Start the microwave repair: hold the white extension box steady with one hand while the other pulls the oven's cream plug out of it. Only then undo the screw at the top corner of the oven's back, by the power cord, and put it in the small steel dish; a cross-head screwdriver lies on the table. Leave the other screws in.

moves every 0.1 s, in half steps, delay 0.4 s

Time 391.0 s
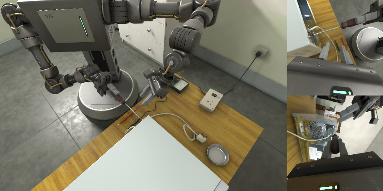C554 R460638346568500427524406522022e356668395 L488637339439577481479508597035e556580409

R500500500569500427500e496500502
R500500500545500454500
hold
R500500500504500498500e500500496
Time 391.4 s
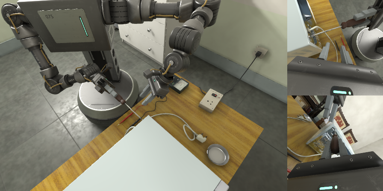C554 R460638346568501427468410469022e356668394 L488637339439577481479508597035e556580409

Re499498493
hold
hold
R498496499
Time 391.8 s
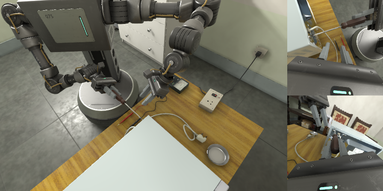C554 R460638346569501427442441444022e356668395 L488637339439577481479508597035e556580409

R498494499
hold
hold
hold
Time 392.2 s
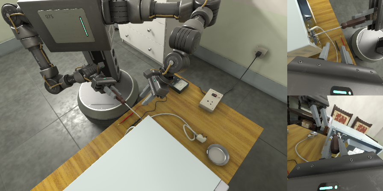C554 R460638346569502427442441444022e356668394 L488637339439577480479508597035e556580409

R500500500
R500502500
R499502502501500498500
hold
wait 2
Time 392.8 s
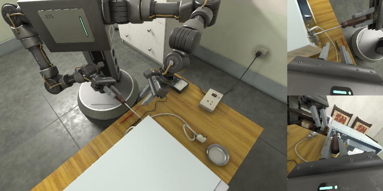C554 R460638345569502427442441444022e356668394 L488637339439577481479508597035e556580409

R501500498
R502498497
R502498497
R504498498
R504500498
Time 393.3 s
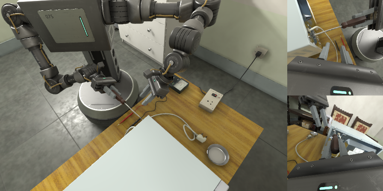C554 R460638346569501427441442443022e356668395 L488637339439577481479508597035e556580409

R504500498
R502500497491500508500
R502498497475500523500
R502498497457500543500
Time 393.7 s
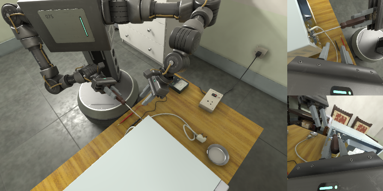C554 R460638345569502427441442443022e357668394 L488637339439577481479508597035e556580409

R502500497440500560500
R503500495430500571500
R503500495425500575500
R503500495424500577500
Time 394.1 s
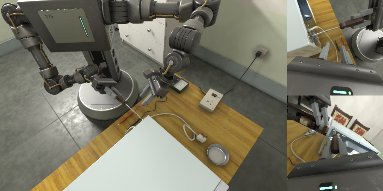C554 R461638344569501427449430451022e356667393 L488637339439577480479508597035e556580409

R502500497423500578500
R503498495424500577500
R503498495424500577500
R503500495424500577500
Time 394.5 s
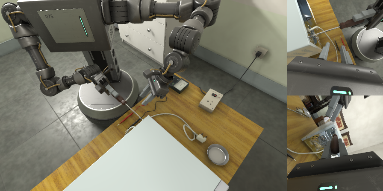C554 R461638345568500427494400493022e356663386 L488637339439577480479508597035e556580409

R503500495423500578500
R503500495424502577500
R503500495424502577500
R503500495424500577500
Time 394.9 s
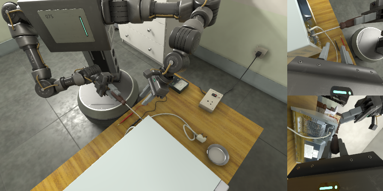C554 R461638345568500427550428548022e355656377 L488637339439577480479508597035e556580409

R503498495423500578500
R503498495423500578500
R506498494424502577500
R506500494423500576500
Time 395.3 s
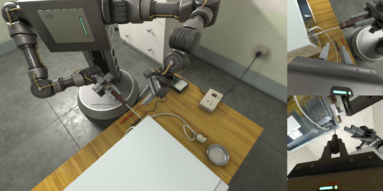C554 R461638345569499427572486568022e356651373 L488637339439577480479508597035e556580409

R503500495423500576500
R504500493424500577500
R504498493424500577500
R504500493424500577500
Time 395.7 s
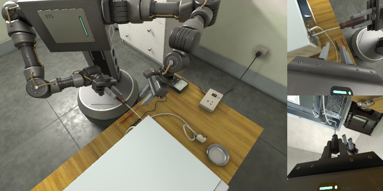C554 R461638345569499428559558556022e357644367 L488637339439577480479508597035e556580409

R503500495422500577500
R506500494423500576500
R506498494424500577500
R504498493440500560500
